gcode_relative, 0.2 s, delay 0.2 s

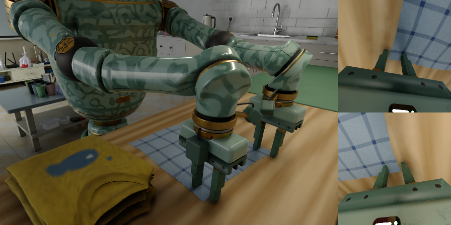R 668 -109 795, -3 0 -100, 100 0 -3, 34. L 663 113 794, -4 0 -100, -100 0 4, 34. Base. Camera 881 -377 1083, -71 59 -38, 63 77 1

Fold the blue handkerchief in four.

T1 G91 G1 X0.1 Y0.1 Z-1.0 A0.1 B-0.2 C0.0 S33.7
T2 G91 G1 X-0.1 Y-0.5 Z-0.9 A-0.1 B0.1 C0.0 S33.8
